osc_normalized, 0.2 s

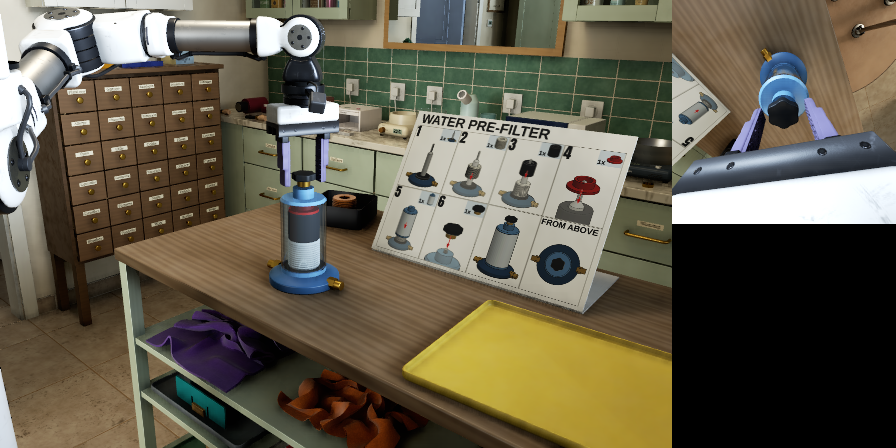R 703 -154 1070, 0 0 -100, -84 54 0, 56. Camera -143 -632 1314, 85 42 -32, 44 -90 1

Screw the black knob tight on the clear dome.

[0.001, 0.000, 0.002, 0.004, 0.001, 0.640, -0.02]
